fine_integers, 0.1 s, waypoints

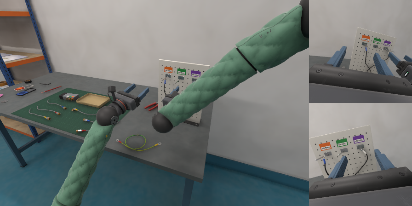R 821 51 248, 92 -32 24, -33 -94 1, 75. L 795 267 249, 90 -36 25, -37 -93 0, 75. Camera 151 26 553, 84 22 -49, 25 -97 0
82065,5146,24795,17671,-2843,22471,7479,79542,26717,24928,17236,-3286,22352,7484

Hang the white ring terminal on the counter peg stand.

76686,3859,25787,20970,-1611,21139,7479,79520,26567,24956,17252,-3338,22357,7483
